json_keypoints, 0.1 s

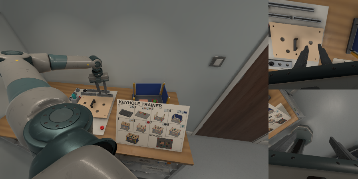R 467 -233 502, 0 0 -100, 0 -100 0, 128. L 342 685 159, 0 0 -100, 84 -54 0, 36. Base. Head 47 41. Camera 111 64 723, 51 56 -66, 74 -68 0
{"right": {"points": [466.8, -233.2, 622.4, 466.6, -158.8, 502.6, 466.6, -306.8, 502.1]}, "left": {"points": [341.6, 684.3, 278.9, 365.3, 669.6, 158.9, 318.1, 700.2, 159.0]}, "base": [0.0, 0.0, 0.000], "head": [0.828, 0.716]}

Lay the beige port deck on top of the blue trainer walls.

{"right": {"points": [466.7, -233.2, 622.0, 466.6, -158.8, 502.3, 466.6, -306.8, 501.8]}, "left": {"points": [281.0, 715.1, 252.5, 300.4, 695.0, 132.4, 261.1, 735.2, 132.5]}, "base": [0.0, 0.1, 0.000]}
